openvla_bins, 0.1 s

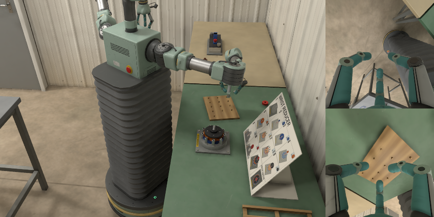R 379 -81 1786, 3 81 58, -98 14 -14, 47, tips 0 -35 137, 25 14 133, -26 15 132. L -116 -537 2057, 4 81 59, 87 27 -42, 45, tips 0 31 147, 27 -15 147, -27 -15 147. Base. Camera 1965, -4 -81 -59

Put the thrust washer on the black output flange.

135 120 143 128 126 126 67 128 128 128 128 128 128 128 128 128 128 128 128 128 128 128 81 128 128 128 128 128 128 128 128 128 128 128 128
